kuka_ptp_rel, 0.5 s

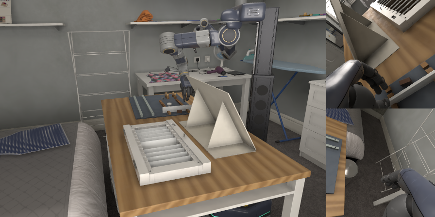R joints 84 64 -49 116 68 -100 12, 399 -381 327, 0 0 -100, 100 0 0, 96, tips 15 -12 123, 21 106 124, 4 106 125, -13 107 122, -28 104 102. L joints 9 82 -117 93 96 -97 -155, 319 108 88, 0 0 -100, 49 -87 0, 14, tips 15 -33 125, 24 -62 126, 6 -61 125, -10 -40 66, -21 -39 60. Torso joints 639. Base. Camera 32 1495 490, 28 -91 -31, -96 -29 -2

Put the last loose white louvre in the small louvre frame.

L: PTP_REL {A1 -1.08, A2 -2.15, A3 -2.48, A4 -2.43, A5 -1.52, A6 2.56, A7 -0.70}
L: GRIP(14.3)
